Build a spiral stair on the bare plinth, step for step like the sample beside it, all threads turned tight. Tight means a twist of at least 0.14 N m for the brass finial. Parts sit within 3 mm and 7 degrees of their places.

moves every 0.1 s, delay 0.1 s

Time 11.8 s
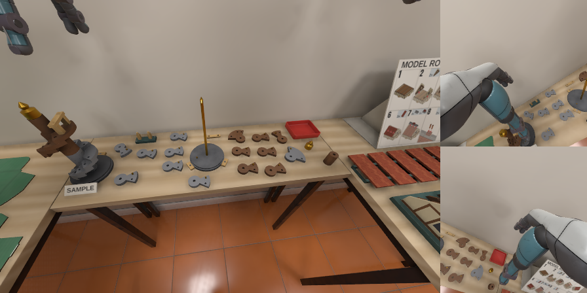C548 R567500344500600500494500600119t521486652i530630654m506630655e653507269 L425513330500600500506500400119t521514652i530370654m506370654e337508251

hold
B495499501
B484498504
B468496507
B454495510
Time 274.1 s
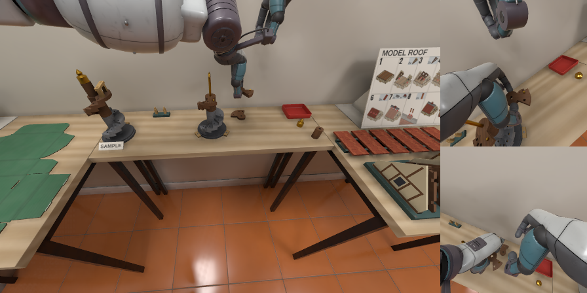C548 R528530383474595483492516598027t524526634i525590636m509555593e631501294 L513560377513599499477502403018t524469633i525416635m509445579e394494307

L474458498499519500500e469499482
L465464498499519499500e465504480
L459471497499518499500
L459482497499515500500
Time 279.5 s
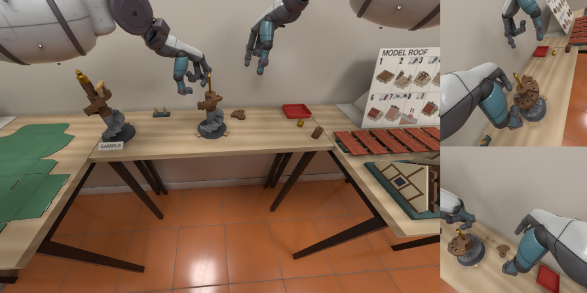C548 R525551388482597484472510595055t522507653i521611655m509555593e631510298 L473562370513599491436501423026t524474633i525409636m509446593e359512286

R493549510505485499500i500496500e498525508 L465505460499510500500
R493550510505486499500t500504500i500497500m500500499e497523507 L466505461499509501500
R493551510505486499500t499500500i500499500m499500500 L467506462499509501500
R493548510505486500500t500501500i500498500 L471505468499508500500
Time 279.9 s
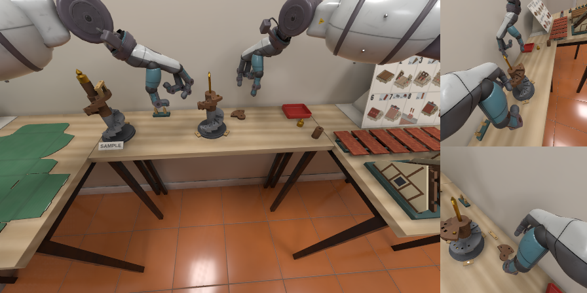C548 R523571393487598488452504588051t521510653i522607655m508555593e629520302 L458564354511599490426501433026t524474633i525409636m509446593e345517271

R493546510505487500500t500499500i500499500 L477504474498507500500
R495539509505489500500m501500500 L485503483
R496531506504491500500m501500500e496514504 L492502489499503501500
R498520504502494501500 L496501494
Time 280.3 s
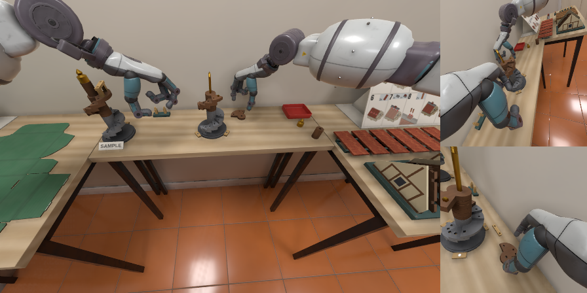C548 R520589397489599492438499578051t521509653i522606655m509555593e627530304 L451566346510599489422501438026t524474633i525409636m509446593e340520263

R499511502501497501500 L498500497499501500500
R499507501
R499503501501499500500 L499500500
R499502501
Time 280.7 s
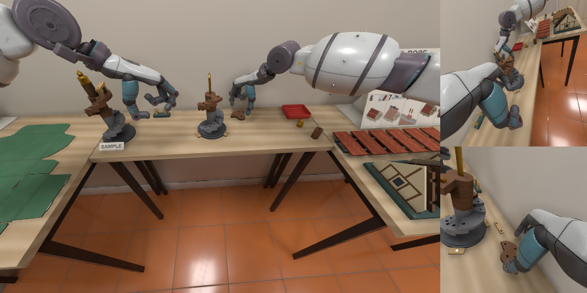C548 R520592398489599493435498576051t521509653i522606655m509555593e627532305 L451566345510599488421500439026t524474633i525409636m509446593e340521262

R500501500 L500500500
hold
hold
R500506500
R500512501
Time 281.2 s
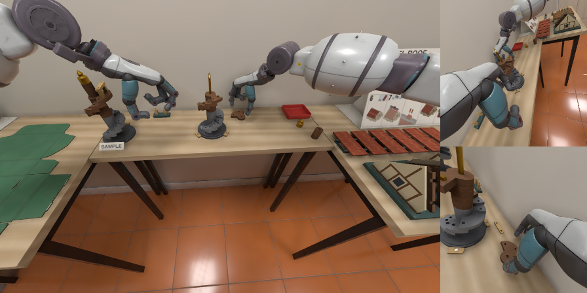C548 R520593398489599493435498576051t521509653i522606655m509555593e627532305 L450566345510599488421500439026t524474633i525409636m509446593e340521262

R500518501
R500520501
R500517500
R500511500
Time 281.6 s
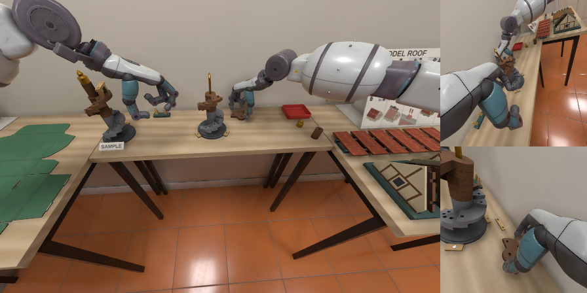C548 R520600398489599493435498576051t521509653i522606655m509555593e626536306 L451566345510599488421500439026t524474633i525409636m509446593e340521262

R500505500
hold
hold
R501504500
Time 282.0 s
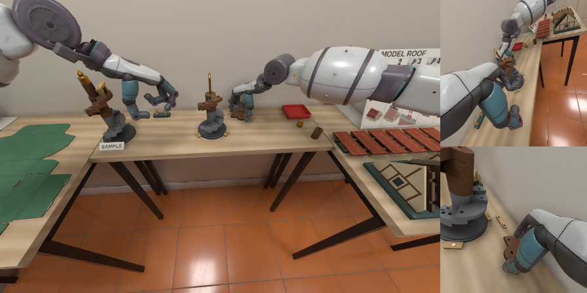C548 R520602398489599493435498576051t521509653i522606655m509555593e626536306 L451566345510599488421500439026t524474633i525409636m509446593e340521263

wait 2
R500503500t500504500i500496500
R500502500t500507500i500493500
Rt500510500i500490500
Rt500511500i500495500
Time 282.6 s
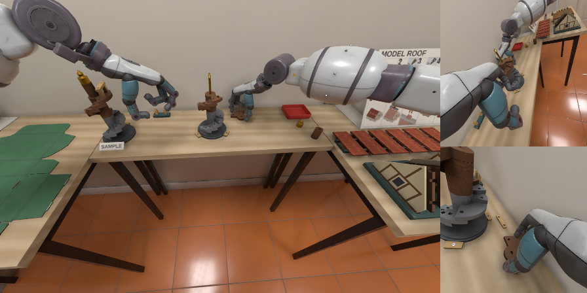C548 R520602398490599493435499576047t521511653i522601655m509555593e626536306 L451566345510599488421500439026t524474633i525409636m509446593e340521262

Rt500501500i500499500
Rt500503500i500497500m500500499
Rt501505500i501494500m500499496
Rt501506500
Rt501507500i501494500m500500496
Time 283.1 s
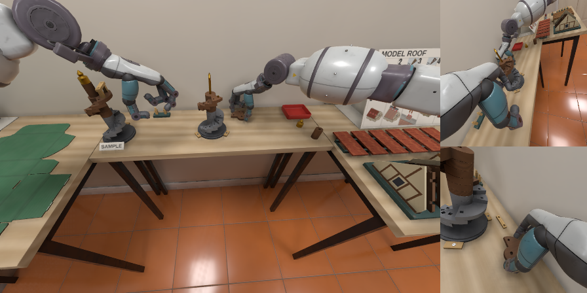C548 R520601398489599493435499576043t521512653i522598655m509554590e626536306 L451566345510599488421500439026t524474633i525409636m509446593e340521262

Rt501508500m500500496
Rm500500496
Ri500495499m500500496
hold
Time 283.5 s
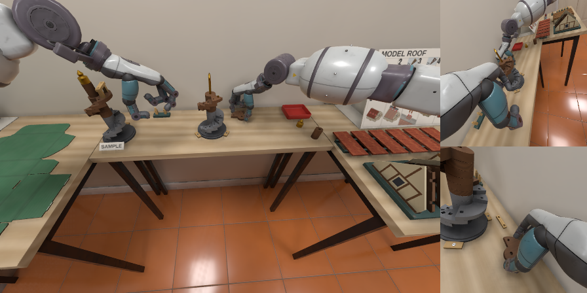C548 R520601398489599493435499576043t521513653i522597655m509554585e626536306 L451566345510599488421500439026t524474633i525409636m509446593e340521262

Rm500500497
hold
R500501500m500501498
R500493500
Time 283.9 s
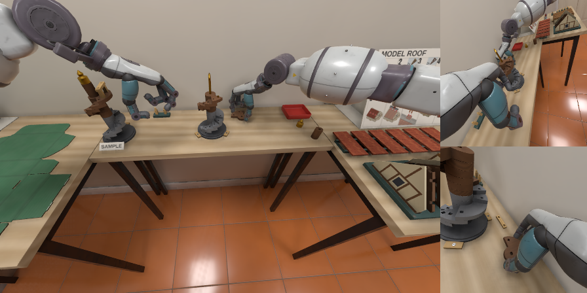C548 R520601398489599493435499576043t521513653i521597654m509554582e626536306 L450566345510599488421500439026t524474633i525409636m509446593e340521262

R500483499500502500500e502489499
R499472495500507500500e504481497
R497466490500513500500e505478495
R497468487500517500500e507479493
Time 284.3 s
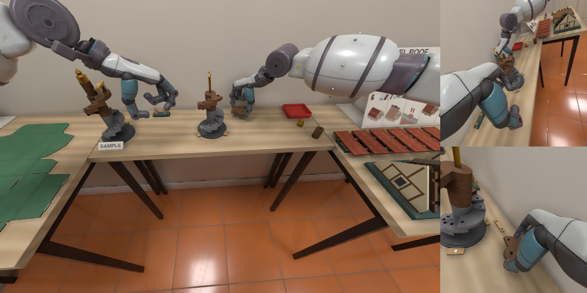C548 R519591396489599494443499582043t521513653i521598654m509555581e628529304 L451566345510599488421500439026t524474633i525409636m509446593e340521262

R497474486500519500500e506481494 Le499498500
R497479486499519500500e504484495
R496476487500519500500e499481498
R496478486500519499500e497484500
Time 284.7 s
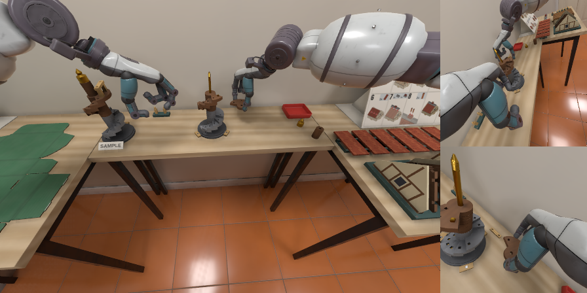C548 R518580390487599497468499595043t521513653i521598654m509555581e629521302 L451566345510599488421500439026t524474633i525409636m509446593e340520262

R496478486500519499500e495484502
R496478487499519499500
R496478487499519499500
R496477487500519500500
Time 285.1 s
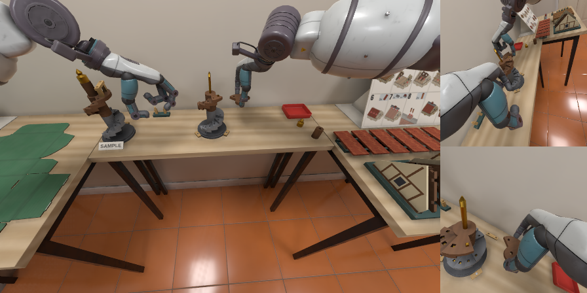C548 R516571384486599500496499600043t521513653i521598654m509555581e627515303 L451565345510599488421500439026t524474633i525409636m509446593e340520262

R496477486500519499500
R496478486499519499500
R496478487499519499500
R496478487499519499500
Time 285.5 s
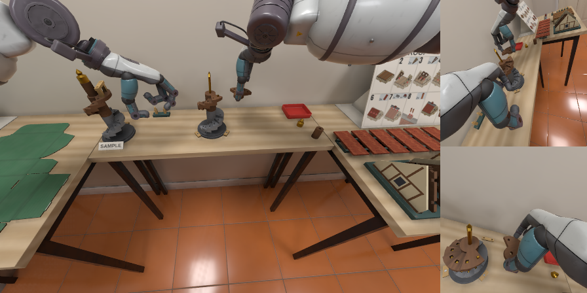C548 R515562379486599504524500597043t521513653i521598654m509555581e623509305 L451565345510599488421500439026t524474633i525409636m509446593e340520262

R495477487499519499500e482478507
R495478486499519499500e480477507
R495478486499519499500e479478507
R495479487499519499500
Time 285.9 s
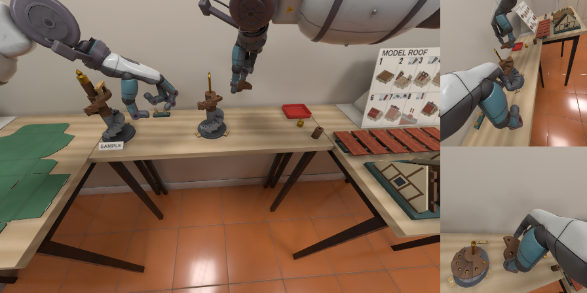C548 R513553373488599507550500587043t521513653i521598654m509555581e615500307 L451566345510599488421500439026t524474633i525409636m509446593e340520262

R494479489499519499500
R492480490499519499500
R491480492499519499500
R490481493498519499500
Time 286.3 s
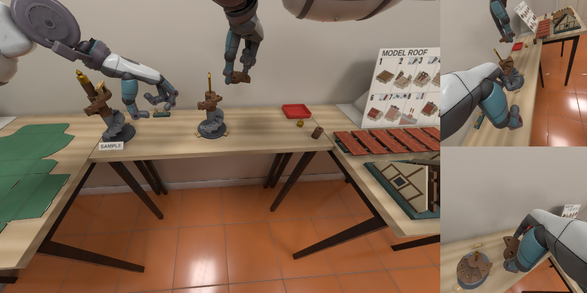C548 R511544369490599510572500569043t521513653i521598654m509555581e606494311 L451566345509599488421500439026t524474633i525409636m509446593e340520262

R488483495498519499500e468475505
R485485498499519499500e464468502
R482486500499519499500e462474504
R479489505499518500500e459479505
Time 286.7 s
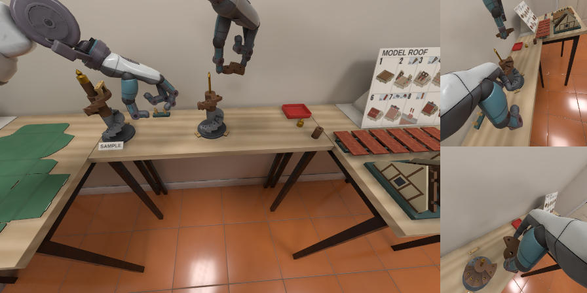C548 R505537368493599511589501546043t521513653i521598654m509555581e592483313 L451566345509599488421500439026t524474633i525409636m509446593e340520262

R476493510499518500500e455479504
R475498513500516500500e456485505
R477502513500512500500e460490505
R485507509500507499500e473491501
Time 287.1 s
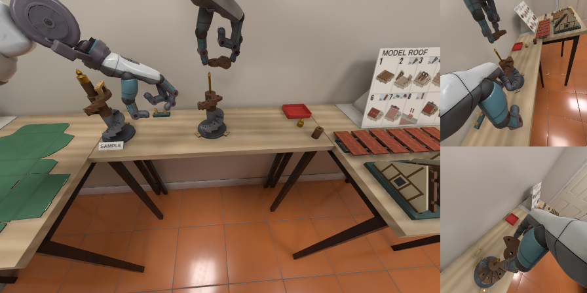C548 R496536373496599512597501525043t521513653i521598654m509555581e575477315 L451566345510599488421500439026t524474633i525409636m509446593e340520262

R493508505500504500500e485493499
R498505502
R500502501
hold
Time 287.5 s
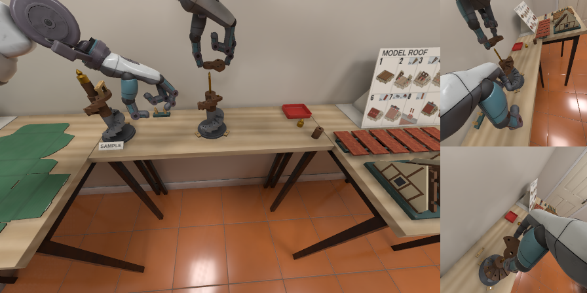C548 R493538374496599512598501521043t521513653i521598654m509555581e570475315 L451566345510599488421500439026t524474633i525409636m509446593e340520262

hold
hold
R500504500500499500500
R500509501499499500500
